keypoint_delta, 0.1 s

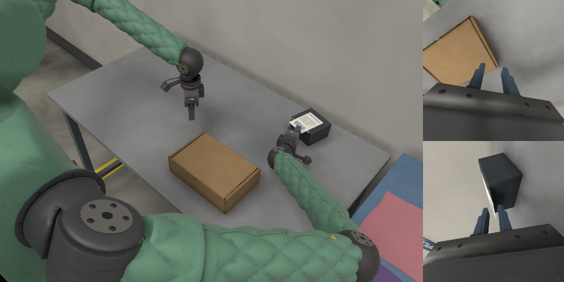R 338 973 1001, 46 20 86, -9 98 -17, 20. L -67 839 958, -1 100 -1, -10 0 99, 36. Base. Camera 1052, 0 72 70, 100 -1 0

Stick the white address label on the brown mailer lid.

R505507508498494501500486504 L500500500 B500500500
